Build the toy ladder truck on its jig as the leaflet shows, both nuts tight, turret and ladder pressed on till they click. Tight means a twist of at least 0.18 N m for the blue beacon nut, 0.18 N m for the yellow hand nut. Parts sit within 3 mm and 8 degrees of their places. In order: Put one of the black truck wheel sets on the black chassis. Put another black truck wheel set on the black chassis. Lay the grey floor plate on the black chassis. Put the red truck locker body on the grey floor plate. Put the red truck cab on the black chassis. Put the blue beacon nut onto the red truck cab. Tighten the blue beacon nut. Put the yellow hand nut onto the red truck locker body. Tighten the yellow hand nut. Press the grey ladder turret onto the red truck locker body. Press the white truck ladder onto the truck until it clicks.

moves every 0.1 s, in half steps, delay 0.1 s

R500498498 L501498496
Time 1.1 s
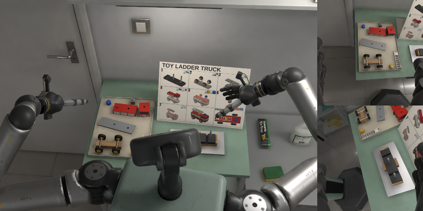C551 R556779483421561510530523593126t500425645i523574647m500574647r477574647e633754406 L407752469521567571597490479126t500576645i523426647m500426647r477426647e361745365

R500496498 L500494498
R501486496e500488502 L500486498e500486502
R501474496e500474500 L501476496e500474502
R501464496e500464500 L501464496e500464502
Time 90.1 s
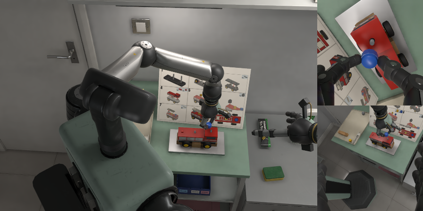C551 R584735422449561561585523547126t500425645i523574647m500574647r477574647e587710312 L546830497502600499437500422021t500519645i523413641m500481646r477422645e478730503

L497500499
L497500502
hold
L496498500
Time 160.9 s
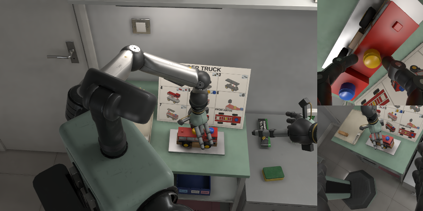C551 R584735422449561561585523547126t500425645i523574647m500574647r477574647e587710312 L532838495500600500455500589034t500527645i523398629m500475647r477400631e467737506

L497498499
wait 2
L497498499t500496500m500504500r500498498
L496496500500498500500t500494500m500505500
Lm500505500
Lt500494500m500505500
Lt500500499m500505500
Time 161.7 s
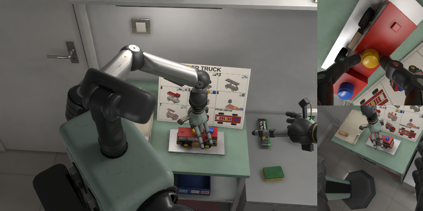C551 R584735422449561561585523547126t500425645i523574647m500574647r477574647e587710312 L531838495500600500454500589024t500522645i523398629m500480647r477401632e466737506

Lm500502500
Lt500494498i500501501m500507497r500498498
L499500498500506500500t500488497i500505504m500514495r500501501
L497500499500532500500t500484495i500506505m500519492r500504503
L497498499500564500500i500506505r500506505
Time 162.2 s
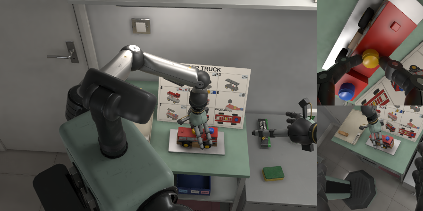C551 R584735422449561561585523547126t500425645i523574647m500574647r477574647e587710312 L531838495500600500464500593021t500521645i523401632m500482646r477402634e467737506

L497498499500588500500i500506505r500507505
L497498499500604500500i500506505r500507505
L497498499498610501500i500507505e514476500
L497498499498608501500r500505503
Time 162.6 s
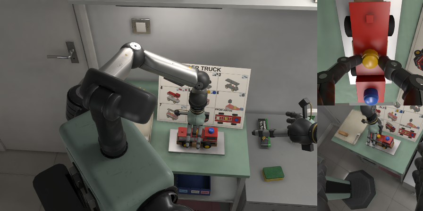C551 R584735422449561561585523547126t500425645i523574647m500574647r477574647e587710312 L531838495500600500537500593021t500520645i523408638m500482646r477410639e468733507

L496498500500608500500
L496498500500610500500i500503502r500504502
L497498502498610501500i500504502r500504502
L497498502498610501500e520474497
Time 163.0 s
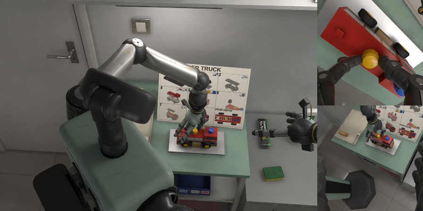C551 R584735422449561561585523547126t500425645i523574647m500574647r477574647e587710312 L531838495500600500594500535021t500520645i523413641m500482646r477415642e470729507

L497498502500610500500r500504502
L497498502500612500500i500503502r500504502
L497498502501612502500i500504502r500504502
L497498502501610502500
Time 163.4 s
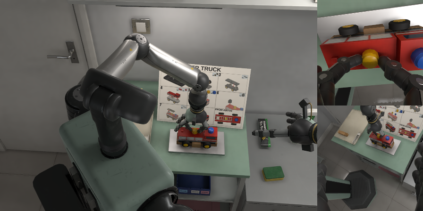C551 R584735422449561561585523547126t500425645i523574647m500574647r477574647e587710312 L531838495500600500589500454021t500520645i523417643m500482646r477419644e473723507

L497498502498610501500
L498498504498608501500
L497498502500596500500i500502501r500502500e524476492
L497498502501578502500
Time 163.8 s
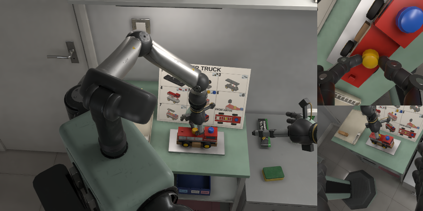C551 R584735422449561561585523547126t500425645i523574647m500574647r477574647e587710312 L531838495501600500530500404021t500520645i523419644m500482646r477421645e476717506

L497498502501546502500
hold
hold
hold
